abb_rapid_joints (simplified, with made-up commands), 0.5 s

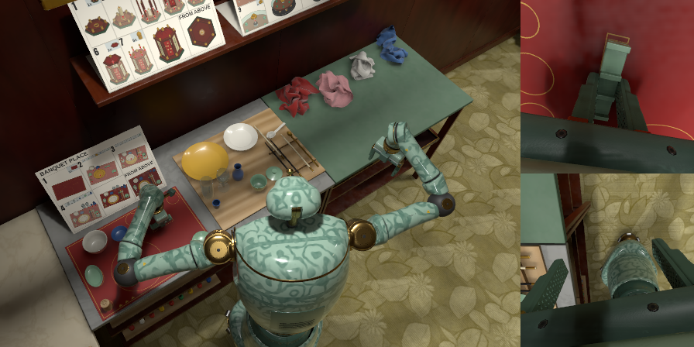R joints 136 80 -91 112 -136 151 -158, 413 -416 233, 1 0 -100, -76 -66 -1, 99. L joints 140 106 -125 124 120 -116 -3, 349 476 28, -1 0 -100, -88 -48 1, 21. Torso joints 195. Base. Camera -459 209 1627, 53 -9 -84, -11 -99 3
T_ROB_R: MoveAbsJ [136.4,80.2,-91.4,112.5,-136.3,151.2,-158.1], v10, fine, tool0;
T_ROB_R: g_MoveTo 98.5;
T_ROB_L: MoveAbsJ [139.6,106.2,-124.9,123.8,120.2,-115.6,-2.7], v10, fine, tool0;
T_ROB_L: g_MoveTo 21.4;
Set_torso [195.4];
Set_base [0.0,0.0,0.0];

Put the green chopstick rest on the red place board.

T_ROB_R: MoveAbsJ [136.4,80.3,-91.4,112.6,-136.3,151.2,-158.0], v10, fine, tool0;
T_ROB_L: MoveAbsJ [136.2,105.7,-123.8,123.6,117.9,-112.0,-4.6], v30, fine, tool0;
T_ROB_L: g_MoveTo 39.4;
Set_base [0.0,-0.1,0.0];
